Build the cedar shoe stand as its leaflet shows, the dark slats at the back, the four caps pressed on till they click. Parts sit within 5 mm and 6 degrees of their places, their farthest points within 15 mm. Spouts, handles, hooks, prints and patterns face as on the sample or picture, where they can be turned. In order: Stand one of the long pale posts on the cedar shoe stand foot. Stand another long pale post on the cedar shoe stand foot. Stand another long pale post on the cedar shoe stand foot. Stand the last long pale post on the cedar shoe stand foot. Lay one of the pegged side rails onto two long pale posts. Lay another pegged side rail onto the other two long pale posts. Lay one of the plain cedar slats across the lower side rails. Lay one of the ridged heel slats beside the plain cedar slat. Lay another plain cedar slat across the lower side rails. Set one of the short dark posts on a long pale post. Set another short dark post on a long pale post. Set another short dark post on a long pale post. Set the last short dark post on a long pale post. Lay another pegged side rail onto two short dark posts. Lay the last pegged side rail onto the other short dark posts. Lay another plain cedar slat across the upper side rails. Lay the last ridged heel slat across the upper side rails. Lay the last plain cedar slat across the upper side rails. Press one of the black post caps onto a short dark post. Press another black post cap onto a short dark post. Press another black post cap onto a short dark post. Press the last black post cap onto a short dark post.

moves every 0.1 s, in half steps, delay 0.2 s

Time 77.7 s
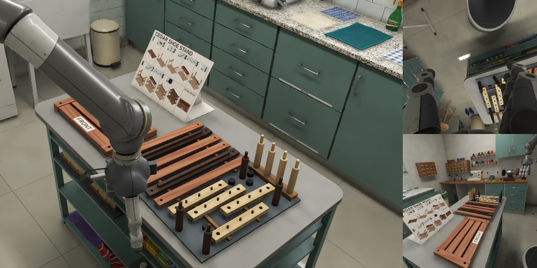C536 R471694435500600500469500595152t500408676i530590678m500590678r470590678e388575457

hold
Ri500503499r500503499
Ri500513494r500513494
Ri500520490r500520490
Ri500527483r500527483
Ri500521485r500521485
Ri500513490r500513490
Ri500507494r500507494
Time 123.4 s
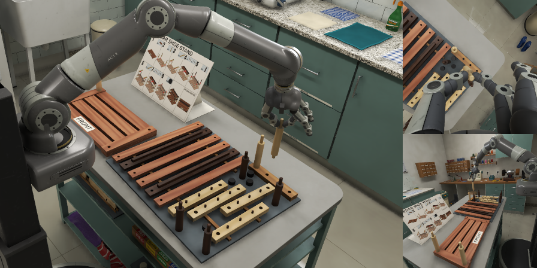C536 R580702559517595528597488481005t500485675i530598675m500514677r470595676e475606533

R412496553500488502500
R412500553500488502500
R412502553500490502500
R412502553500490502500
R412502553500488502500
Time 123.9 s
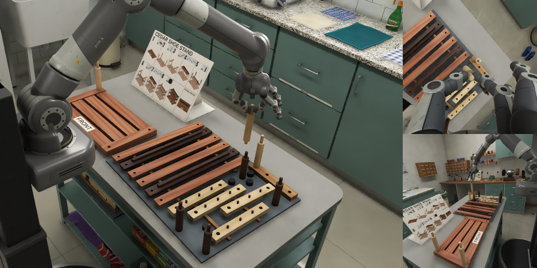C536 R556700574514595529599488492005t500485675i530596676m500514677r470594676e458593536

R412502553500488502500
R412502551500488500500
R412500551500488500500e451480507
R410500553500488502500
R412502553500490502500
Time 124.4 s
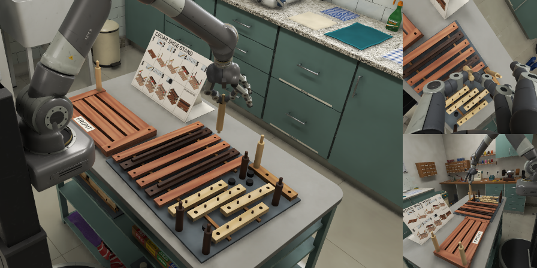C536 R529701590510595531599488503005t500485675i530596676m500514677r470594676e442584538

R412502553500490500500
R412502551500488502500
R412502553500488502500
R412502553500488500500
R412506553500488500500
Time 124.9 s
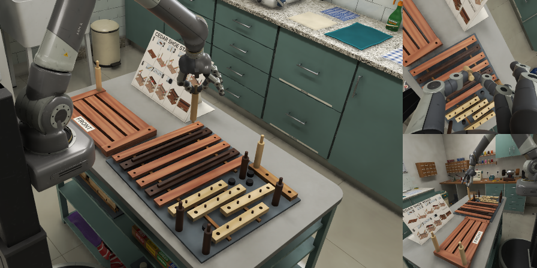C536 R504701605506595531598489514005t500485675i530596676m500514677r470594676e431580538

R414510552500490502500
R414520552500490502500
R416530550500490500500
R422542545500490500500
R431558541502490500500
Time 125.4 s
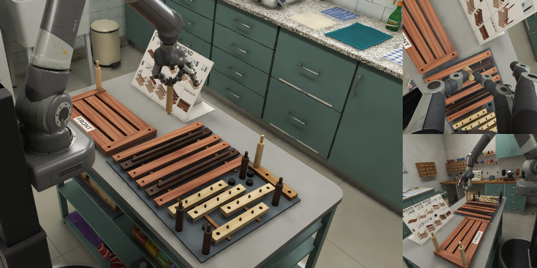C536 R482704619503595531597489523005t500485675i530596676m500514677r470594676e425579540

R447572533502494500500
R466576521500496500500
R481566510
R493548503
R500528500502500500500
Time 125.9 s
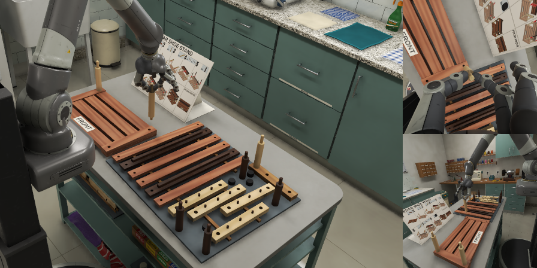C536 R465721629501595531595489530005t500485675i530596676m500514677r470594676e424585551

hold
hold
hold
hold
R500506498
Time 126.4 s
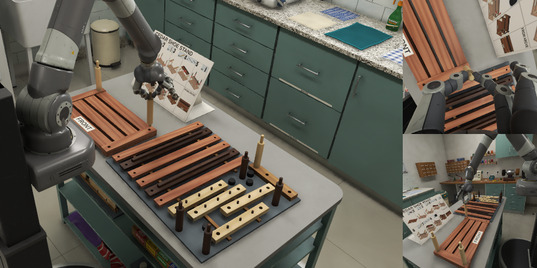C536 R464728630501595532595489530005t500485675i530596676m500514677r470594676e427588554

R501512496
R499514496
R499514498
R500512498
R500510498
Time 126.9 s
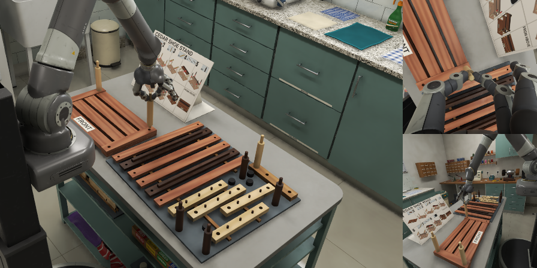C536 R464731629501595532595489530005t500485675i530596676m500514677r470594676e429589555

R500510500
R500508500
hold
hold
R499512498
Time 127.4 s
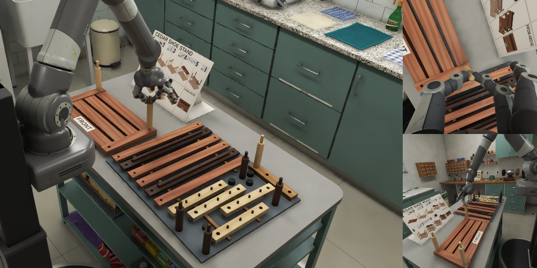C536 R464733629501595532595489530005t500486675i530596676m500514677r470594676e430590556

R497518497500500498500
R497522497
R497528497
R498532500
R498532500
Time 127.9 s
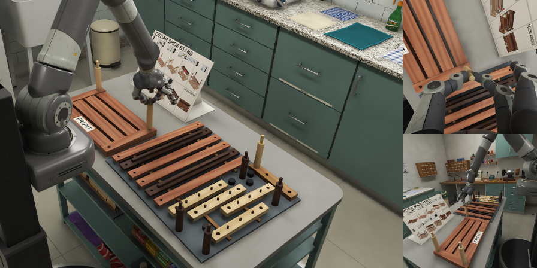C536 R464735629502594533595488530005t500486675i530596676m500514677r470594676e431590556

R498530500
R499534498
hold
hold
hold
